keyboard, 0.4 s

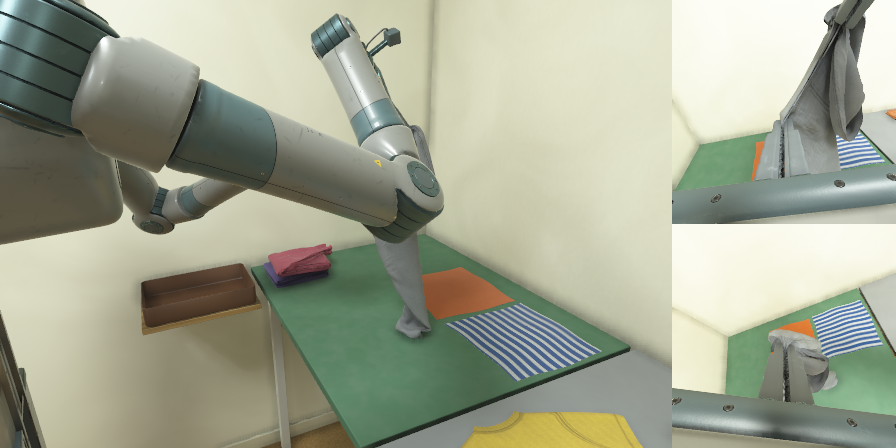R 146 136 971, 56 69 45, 11 48 -87, 3. L 55 262 1052, 92 25 30, 31 0 -95, 3. Base. Camera 1414, -1 33 94, 100 3 0

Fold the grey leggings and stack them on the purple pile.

R> d4 f1 k2 q5 l4 x3 L> a20 r39 w16 k2 e3 j4 x3
